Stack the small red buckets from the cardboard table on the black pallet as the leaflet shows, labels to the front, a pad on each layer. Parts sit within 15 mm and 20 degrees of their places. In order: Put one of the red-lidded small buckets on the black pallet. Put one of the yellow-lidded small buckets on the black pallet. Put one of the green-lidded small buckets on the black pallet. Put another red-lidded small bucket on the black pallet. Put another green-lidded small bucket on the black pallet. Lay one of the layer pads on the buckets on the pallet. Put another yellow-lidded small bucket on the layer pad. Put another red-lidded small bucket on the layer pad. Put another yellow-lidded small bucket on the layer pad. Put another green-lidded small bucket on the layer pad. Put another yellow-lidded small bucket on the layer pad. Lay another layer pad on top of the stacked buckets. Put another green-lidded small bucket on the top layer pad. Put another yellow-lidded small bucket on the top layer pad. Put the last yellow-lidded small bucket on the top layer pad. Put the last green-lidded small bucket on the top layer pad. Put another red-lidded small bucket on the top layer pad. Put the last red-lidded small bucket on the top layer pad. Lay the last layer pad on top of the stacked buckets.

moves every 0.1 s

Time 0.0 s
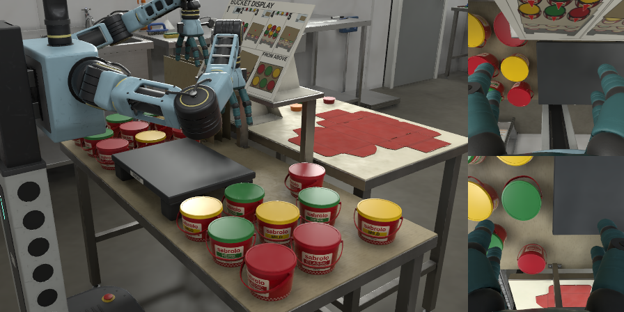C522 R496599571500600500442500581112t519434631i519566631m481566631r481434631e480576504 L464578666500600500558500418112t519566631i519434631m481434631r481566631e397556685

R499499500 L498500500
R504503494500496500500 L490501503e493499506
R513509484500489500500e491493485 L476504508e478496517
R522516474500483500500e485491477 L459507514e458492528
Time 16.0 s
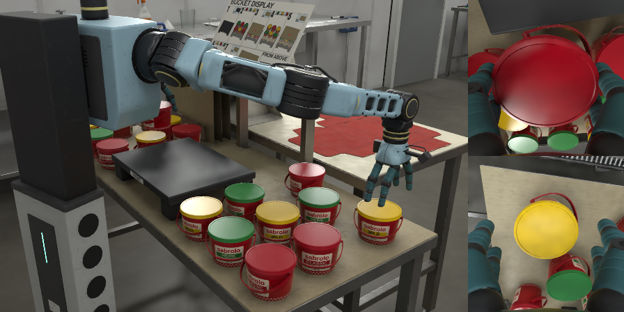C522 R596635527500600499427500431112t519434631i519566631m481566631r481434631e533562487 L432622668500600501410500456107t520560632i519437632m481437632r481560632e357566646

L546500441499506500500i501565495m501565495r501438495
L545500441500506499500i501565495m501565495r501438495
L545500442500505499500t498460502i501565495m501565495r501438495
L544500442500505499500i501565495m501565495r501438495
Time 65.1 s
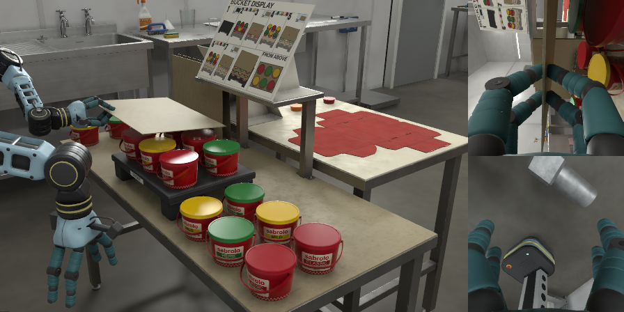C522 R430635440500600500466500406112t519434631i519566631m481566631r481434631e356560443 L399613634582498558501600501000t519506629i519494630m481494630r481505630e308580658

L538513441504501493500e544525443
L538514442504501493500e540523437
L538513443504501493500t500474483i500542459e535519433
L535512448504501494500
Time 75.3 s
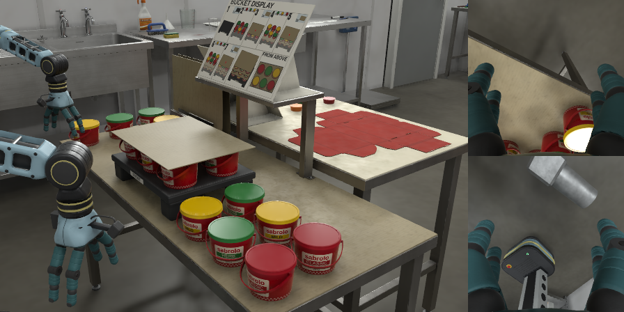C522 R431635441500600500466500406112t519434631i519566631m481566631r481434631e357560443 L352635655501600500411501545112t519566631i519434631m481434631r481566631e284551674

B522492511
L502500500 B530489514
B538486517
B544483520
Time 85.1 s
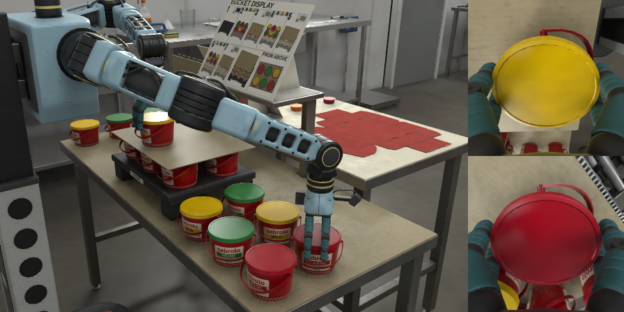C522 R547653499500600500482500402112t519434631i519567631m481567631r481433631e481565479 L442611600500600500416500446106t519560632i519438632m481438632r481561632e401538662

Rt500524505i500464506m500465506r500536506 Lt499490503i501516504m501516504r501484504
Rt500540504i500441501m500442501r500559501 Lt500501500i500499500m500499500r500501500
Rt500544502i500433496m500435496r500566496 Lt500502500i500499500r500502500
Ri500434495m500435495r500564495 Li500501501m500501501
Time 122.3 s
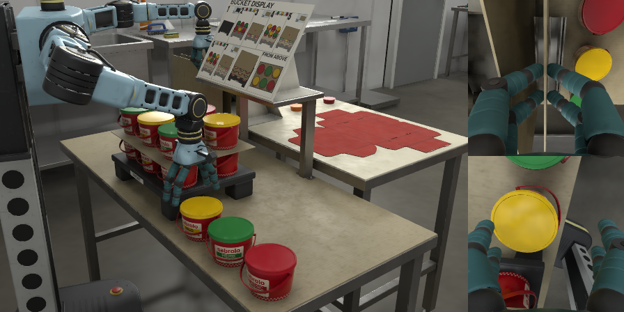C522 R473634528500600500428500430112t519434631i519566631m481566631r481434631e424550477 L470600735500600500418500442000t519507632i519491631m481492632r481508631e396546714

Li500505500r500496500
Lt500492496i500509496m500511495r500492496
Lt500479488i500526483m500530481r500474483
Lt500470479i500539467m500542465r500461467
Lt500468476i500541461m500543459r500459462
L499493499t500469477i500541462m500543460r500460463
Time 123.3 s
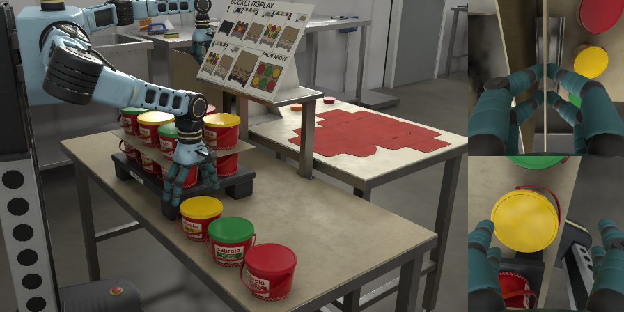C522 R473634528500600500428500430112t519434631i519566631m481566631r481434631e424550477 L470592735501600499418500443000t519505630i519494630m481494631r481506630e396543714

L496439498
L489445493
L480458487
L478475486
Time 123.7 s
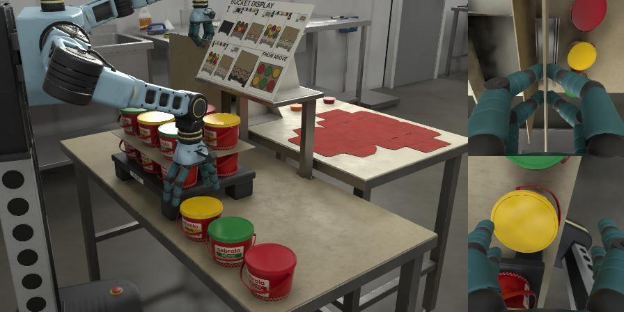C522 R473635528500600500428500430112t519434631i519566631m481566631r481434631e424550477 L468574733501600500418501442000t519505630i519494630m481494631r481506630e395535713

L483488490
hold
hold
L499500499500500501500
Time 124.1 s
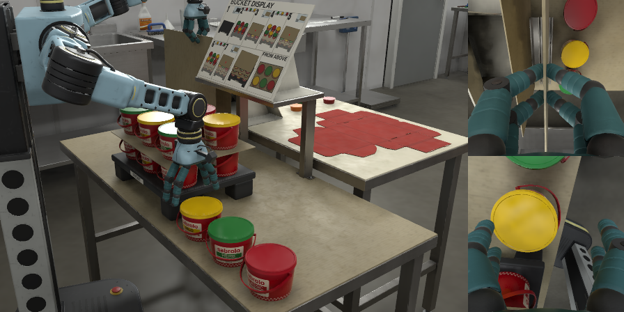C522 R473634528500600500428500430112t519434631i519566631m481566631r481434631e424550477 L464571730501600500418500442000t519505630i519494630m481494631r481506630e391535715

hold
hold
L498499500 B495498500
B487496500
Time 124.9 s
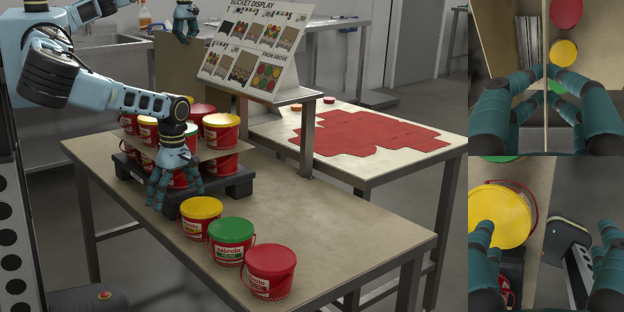C522 R461634520500600500429500430112t519434631i519566631m481566631r481434631e412550469 L452571723500600500418500442000t519505630i519494630m481494631r481506630e378535707

B445483501
B440481501
B436480501
B434479501
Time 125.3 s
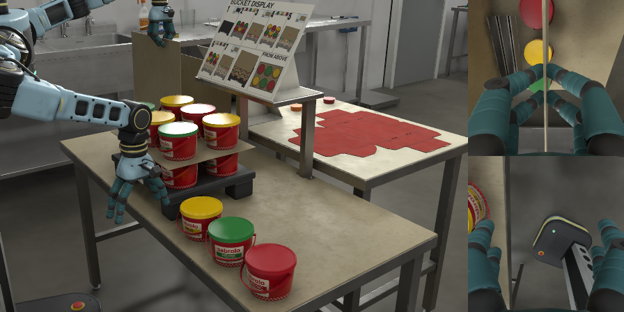C522 R440634505500600500429500430112t519434631i519566631m481566631r481434631e391550454 L430571707500600500419500442000t519505630i519494630m481494631r481506630e357535692

B433479501
B434479502
B436480501
B440481501
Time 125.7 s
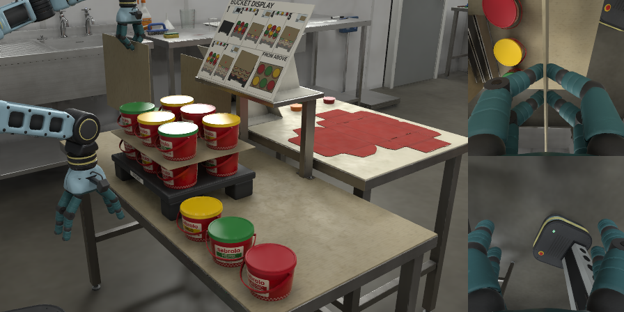C522 R417634488500600500429500430112t519434631i519566631m481566631r481434631e368550437 L406571690500600500419500442000t519505630i519494630m481494631r481506630e333535674

B446483501
B453485501
B460487501
B468490501
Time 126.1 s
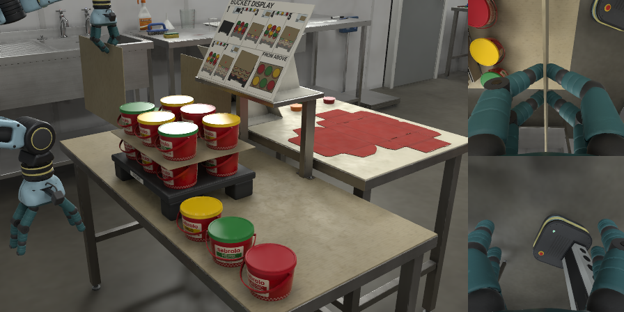C522 R399634476500600500429500429112t519434631i519566631m481566631r481434631e351551424 L388571677500600500419500441000t519505630i519494630m481494631r481506630e316535661

B477493500
Li500541461 B487496500
hold
hold
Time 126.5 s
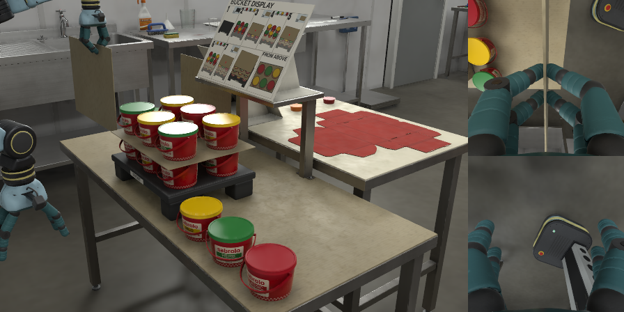C522 R394634472500600500429500429112t519434631i519566631m481566631r481434631e346551420 L382571673500600500419500441000t519505630i519494630m481494631r481506630e310535657

hold
hold
hold
L495500497505500493500
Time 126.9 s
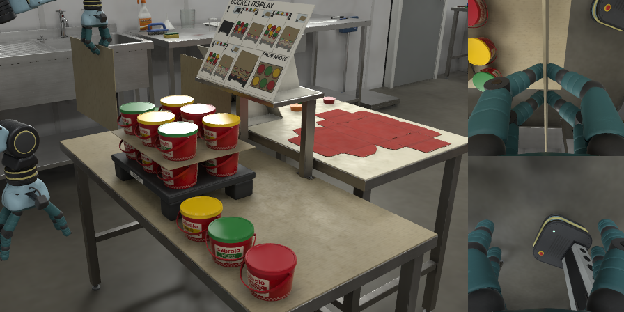C522 R394634472500600500429500429112t519434631i519566631m481566631r481434631e345550420 L383571674500600500419500441000t519505630i519494630m481494631r481506630e310535658

L495503495510500487500
L494505494513500482500
L493504493514500480500
L493504493514500479500
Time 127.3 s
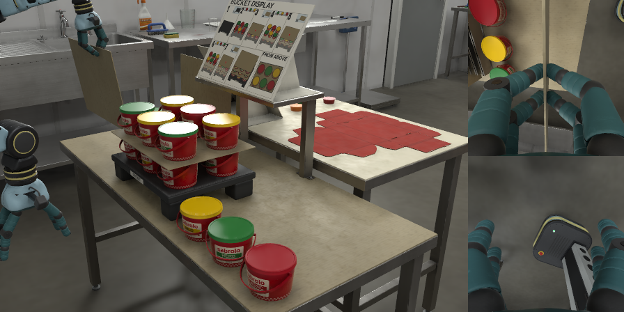C522 R394634472500600500429500429112t519434631i519566631m481566631r481434631e345550420 L382573673517598513421521443000t519505630i519494630m481494631r481506630e298538662

L493504492514500479500
L494505492514500479500
L494505493514500479500
L494505493515500479500
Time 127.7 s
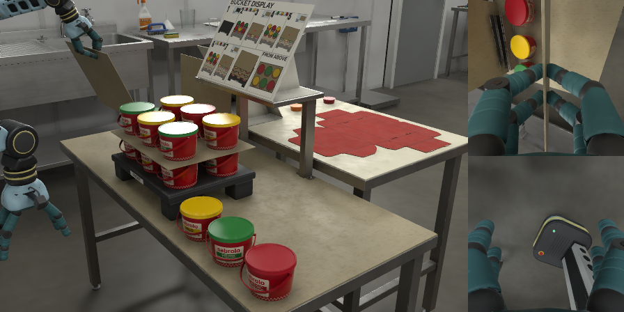C522 R394634472500600500429500429112t519434631i519566631m481566631r481434631e346550420 L381574671539587529429548448000t519505630i519494630m481494631r481506630e285542665

L493505493515500479500
L493506492515500479500
L494506492514500479500t500471480i500541460
L496507490515501480500
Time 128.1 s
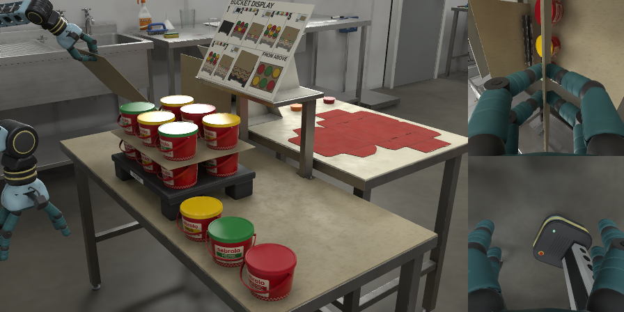C522 R394634472500600500429500429112t519434631i519566631m481566631r481434631e346550420 L379576669558569543444572459000t519505630i519494630m481494631r481506630e274547664

L499507487515501480500
L503509481515501480500
L507510475515500479500
L515512465515500479500
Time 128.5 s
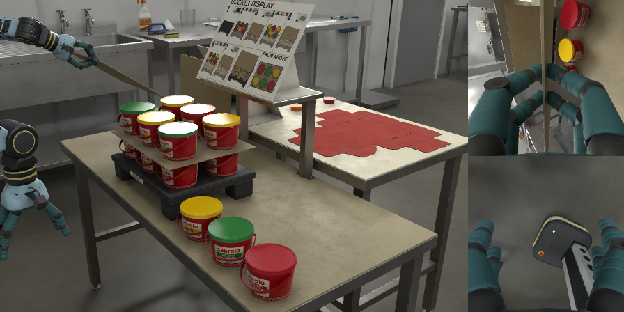C522 R394634472500600500429500429112t519434631i519566631m481566631r481434631e346551420 L380578664571547553462589473000t519505630i519494630m481494631r481506630e270550664

L523513455514500480500e549505505
L530514446513501481500e570506501
L535514441511501484500e582509494
L538514439509501487500e588512484
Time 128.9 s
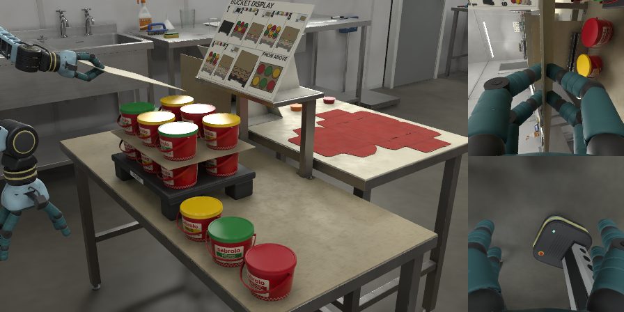C522 R394634472500600500429500429112t519434631i519566631m481566631r481434631e346550420 L390583649578522558482597487000t519505630i519494630m481494631r481506630e290552665

L539513438507501489500e586515475
L539513438506500491500e581517467
L539513438506500492500e574519460
L539513439505500493500e566523453
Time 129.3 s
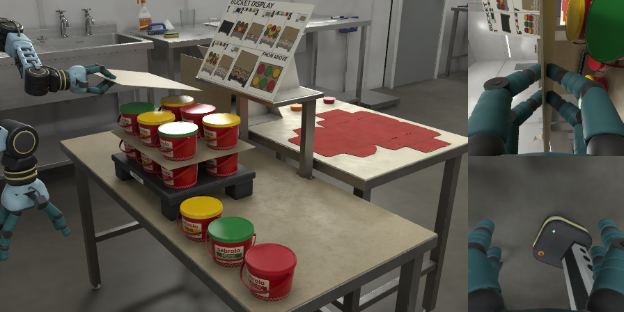C522 R394634472500600500429500429112t519434631i519566631m481566631r481434631e346550420 L403587629580509559493600494000t519505630i519494630m481494631r481506630e317557655

L539513439505501493500e558522449
L539513439505501493500e551523444
L539514439505501493500e545521440
L539513440505501493500e539521435
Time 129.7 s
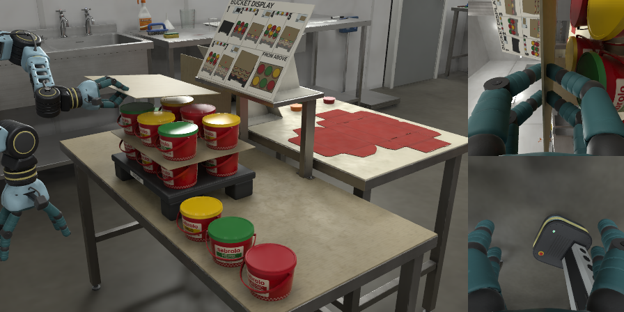C522 R394635472500600500429500429112t519434631i519566631m481566631r481434631e345550420 L417591609580499560501600500000t519505630i519494630m481494631r481506630e336565637

L539514440505501494500e532520432
L539513440505501494500e525520427
L539514442505501494500e518519422
L536512447504501495500
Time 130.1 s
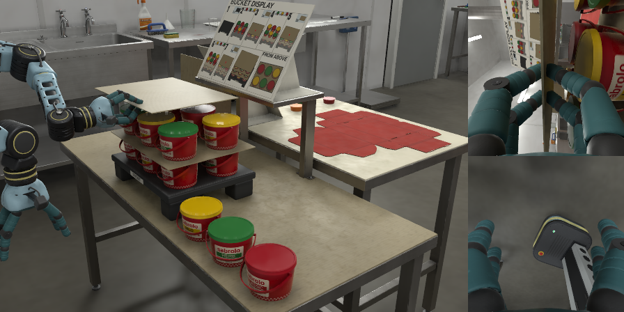C522 R394634472500600500429500429112t519434631i519566631m481566631r481434631e345550420 L431596589579489560509599506000t519505630i519494630m481494631r481506630e346571613

L530510455504501496500
L519506470t499472481i500542459r500460462
L509503485501502499500
hold
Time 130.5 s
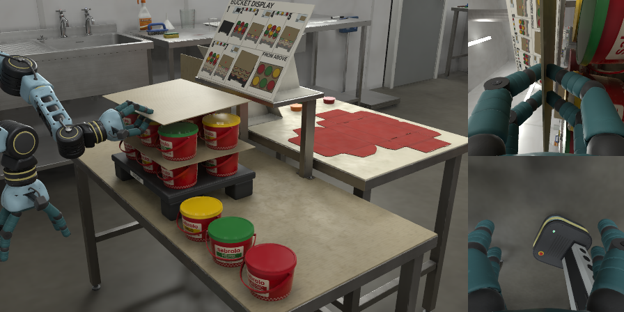C522 R394635472500600500429500429112t519434631i519566631m481566631r481434631e346550420 L439598576579484559513599510000t518505630i519494630m481494631r481505630e346576594

hold
hold
hold
hold
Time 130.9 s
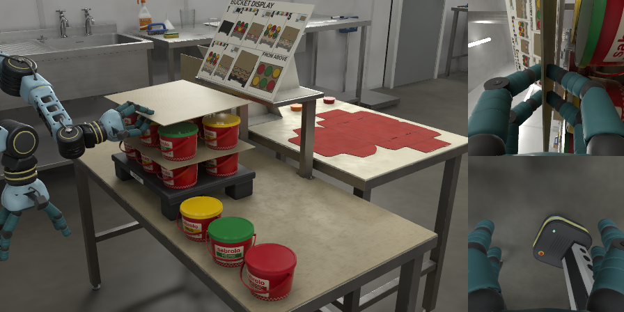C522 R394635472500600500429500429112t519434631i519566631m481566631r481434631e346550420 L439599576580484558513599509000t518505630i519494630m481494631r481505630e346576594

hold
L498499503
L498499504
hold
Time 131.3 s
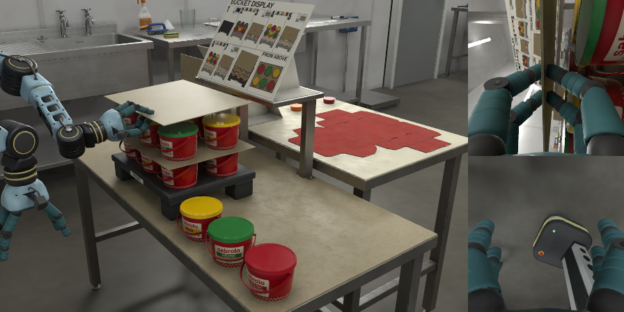C522 R394635472500600500429500429112t519434631i519566631m481566631r481434631e346550420 L439599577580484558513599509000t518505630i519494630m481494631r481505630e346575595

hold
hold
L499506500498500503500
L500513500495499507500
L500518500494499508500
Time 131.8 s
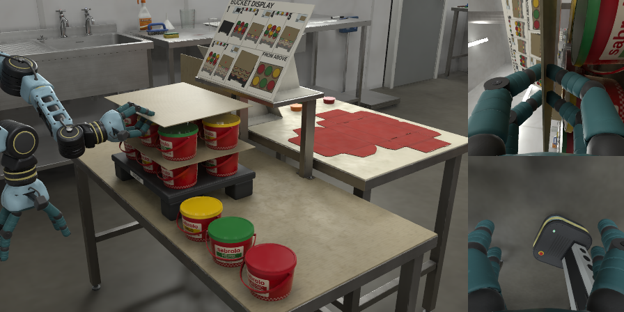C522 R394635472500600500429500429112t519434631i519566631m481566631r481434631e346550420 L439601577580488559510599507000t518505630i519494630m481494631r481505630e346576595

L499518500495500507500
L499516501497500504500
L498513501
hold
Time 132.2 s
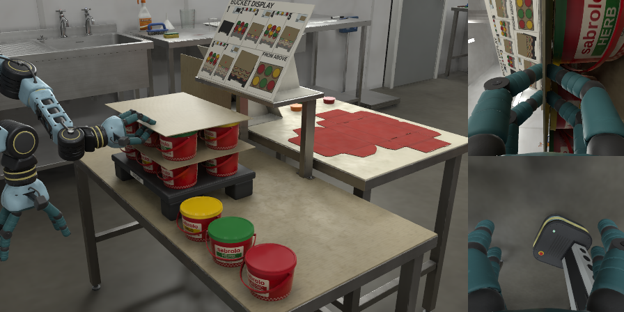C522 R394635472500600500429500429112t519434631i519566631m481566631r481434631e346550420 L440607577580495560504600503000t518505630i519494630m481494631r481505630e345578593

hold
L499501500
hold
hold
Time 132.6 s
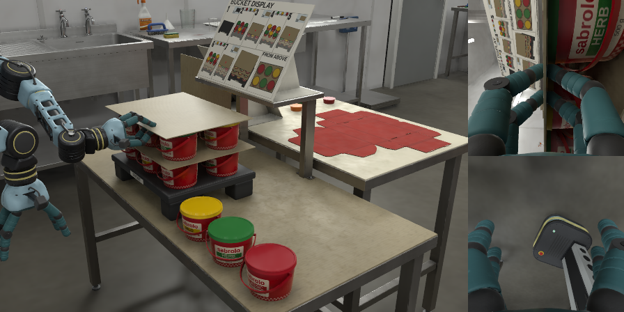C522 R394635472500600500429500429112t519434631i519566631m481566631r481434631e346550420 L440608577580495560504600503000t518505630i519494630m481494631r481505630e345578593

hold
L498499501t500485492i500526483m500526484r500476485
Lt500501500i500501500m500501500r500501500
Lt500502500i500498500m500498500r500502500
Lt500504500i500496500m500496500r500504500
Lt500508500i500491500m500491500r500508500
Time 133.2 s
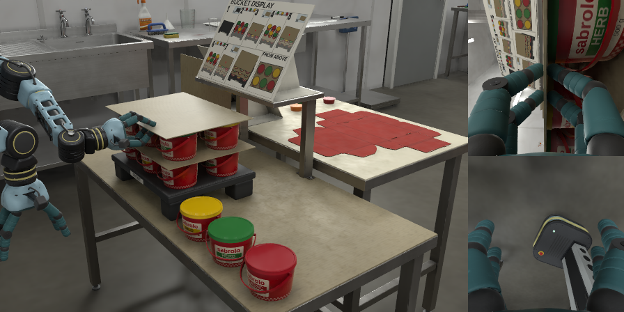C522 R394635472500600500429500429112t519434631i519566631m481566631r481434631e346550420 L440608577580495560504600503001t518508631i519491631m481491631r481509630e345578593

Lt500510500i500490500m500490499r500510500
Lt500507500i500493500m500493499r500507500
Li500497500m500497500r500503501
L492499496
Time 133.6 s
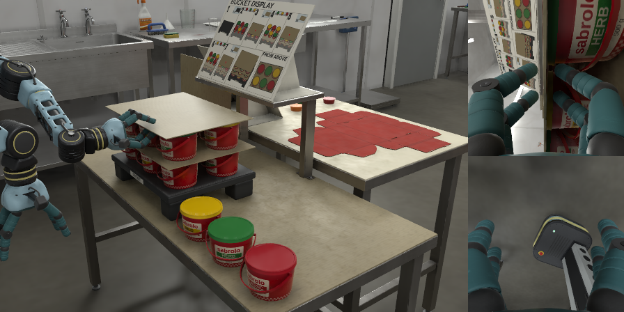C522 R394635472500600500429500429112t519434631i519566631m481566631r481434631e346550420 L440608577580495560504600503018t518517631i519483631m481483631r481517630e345578593

L482499489
L470499481e500500505
L461499475e500501503
L464499477t500500501
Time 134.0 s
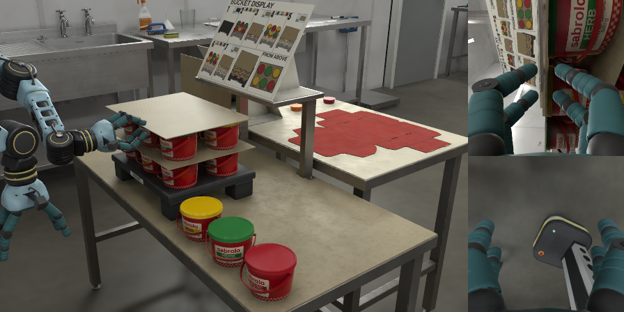C522 R394635472500600500429500429112t519434631i519566631m481566631r481434631e346550420 L432608572581496559503600503018t518517630i519483631m481483631r481517631e345579595

L476499485
hold
hold
hold
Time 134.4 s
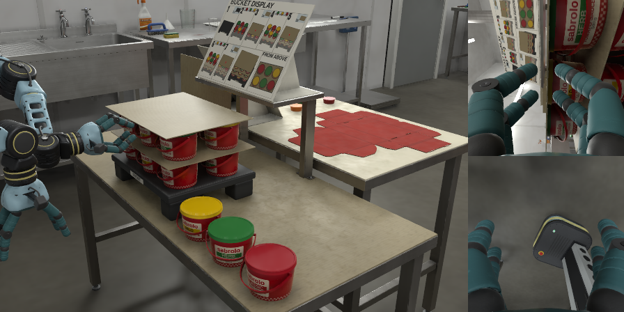C522 R394635472500600500429500429112t519434631i519566631m481566631r481434631e346551420 L427608568580496559504600503019t518517631i519483631m481483631r481517631e345579595

hold
L490491508t500505500i500494500m500494500r500506500
L481485518499500501500t500517500i500483500m500482500r500518500
L469486532495500506500t500528500i500471500m500471500r500529500
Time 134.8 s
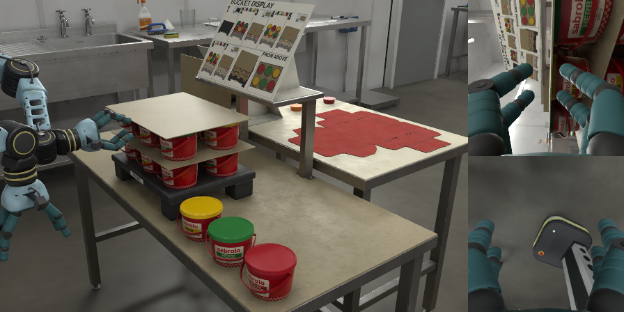C522 R394635472500600500429500429112t519434631i519566631m481566631r481434631e346551420 L423605570581497559503600502037t518527632i519474631m481474632r481526632e345578599

L459491543491500511500t500535499i500464500m500464499r500536499e494489565
L452499549489499515500t500532499i500464499m500465499r500536499e486492569
L450503551488499516500i500475499r500525499e479493567
L449508552488498517500t500511499e472496564
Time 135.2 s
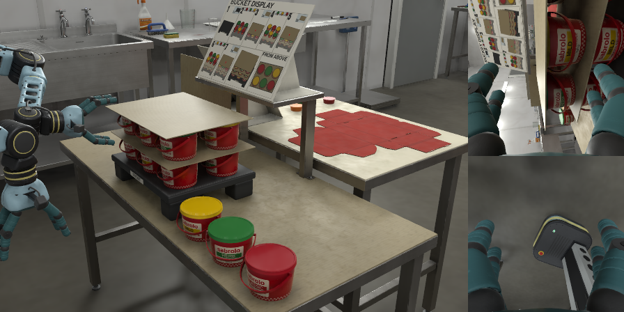C522 R394634472500600500429500429112t519434631i519566631m481566631r481434631e346550420 L408606586580518558486598490110t518563631i519437631m481437631r481563631e342575621

L450510552487498517500e466495562
L451512553487498518500t500502500i500499500e460494560
L453513554487498518500e453491559
L455514556487499518500e447487555
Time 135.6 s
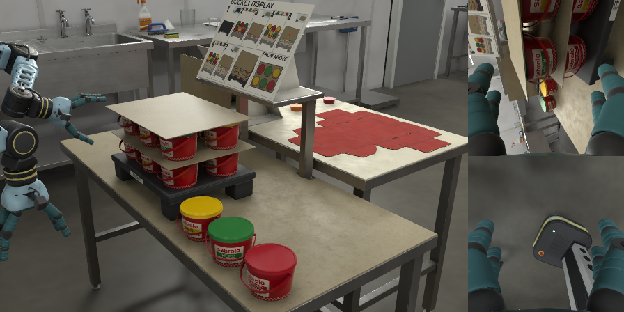C522 R394635472500600500429500429112t519434631i519566631m481566631r481434631e345550420 L393610603573542554467591475112t518566631i519434631m481434631r481566631e329573641

L457514558487498518500e440484552
L459515559487499518500e434479547
L461514560487499518500e429475541
L463514561487499518500e426472534
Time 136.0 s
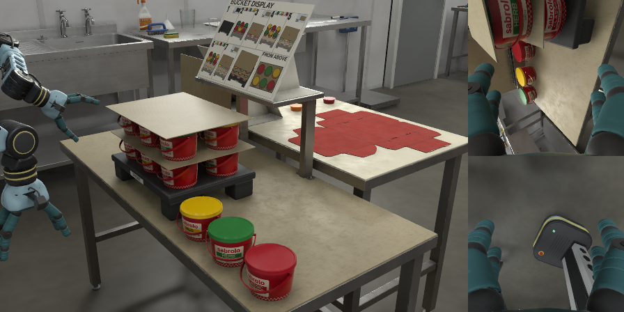C522 R394635472500600500429500429112t519434631i519566631m481566631r481434631e346550420 L379616622562563546449578463112t518566631i519434631m481434631r481566631e308567658

L465514562486499518500e425472525
L467514563486499517500e428473516
L468514563486499517500e435475508
L470514564486499517500
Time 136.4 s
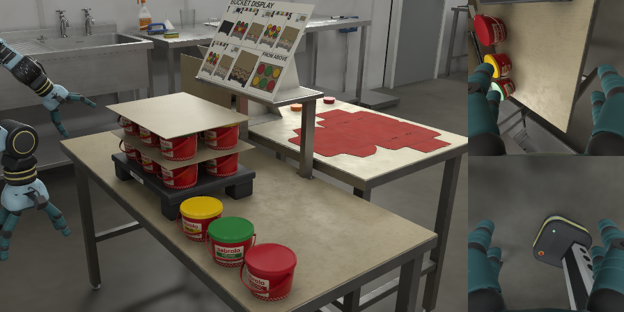C522 R394634472500600500429500429112t519434631i519566631m481566631r481434631e346551420 L368621642547581536436559452112t518566631i519434631m481434631r481566631e284558664

L471514564487499518500
L473514565487499517500
L474514565487499517500
L475515566486499517500
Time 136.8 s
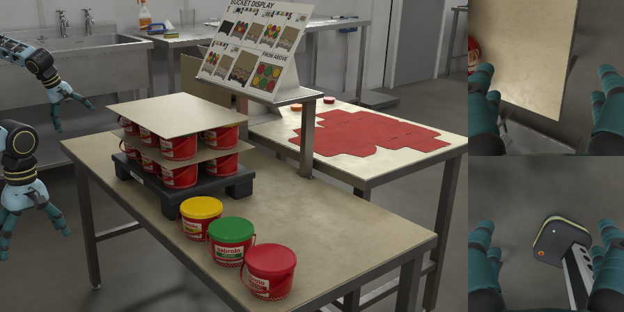C522 R394634472500600500429500429112t519434631i519566631m481566631r481434631e346550420 L359627663529593523426537444112t518566631i519434631m481434631r481566631e271553664

L475515566486500518500
L476515566486500518500
L477514565487500517500
L480513559489500515500
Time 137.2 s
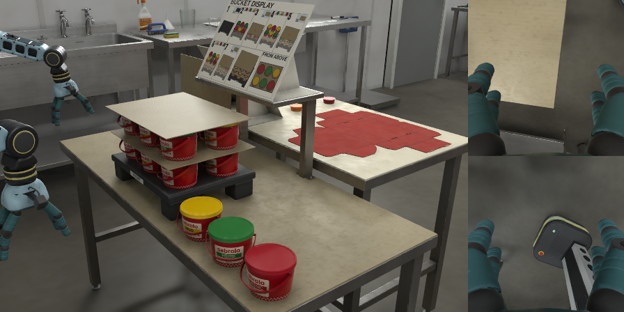C522 R394634472500600500429500429112t519434631i519566631m481566631r481434631e346550420 L351632685510599507421512439112t518566631i519434631m481434631r481566631e273554664

L483511550491500513500
L489507532494500509500
L494504516
hold
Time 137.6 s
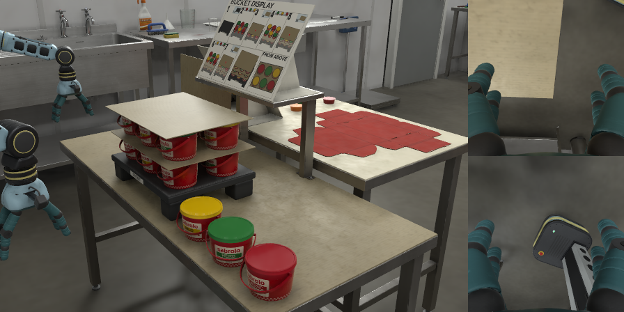C522 R394634472500600500429500429112t519434631i519566631m481566631r481434631e346550420 L347635696500600499421500439112t518566631i519434631m481434631r481566631e281556665

hold
hold
hold
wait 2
L500499498
